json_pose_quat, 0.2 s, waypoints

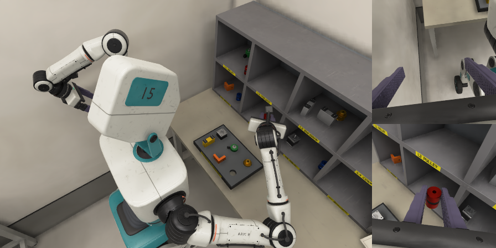R 589 -48 1074, 67 53 -52, 62 -78 0, 29. L -2 402 1101, 53 2 -85, 4 -100 0, 128. Camera -10 -433 1847, 29 55 -78, 85 -52 -5
{"right": {"position": [0.589, -0.048, 1.074], "rotation": [0.160, -0.822, -0.288, -0.464], "gripper": 0.029}, "left": {"position": [-0.002, 0.402, 1.101], "rotation": [0.004, -0.961, -0.020, -0.277], "gripper": 0.128}}

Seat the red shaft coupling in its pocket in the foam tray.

{"right": {"position": [0.555, -0.066, 1.035], "rotation": [0.198, -0.799, -0.346, -0.450], "gripper": 0.000}, "left": {"rotation": [0.005, -0.961, -0.020, -0.277]}}
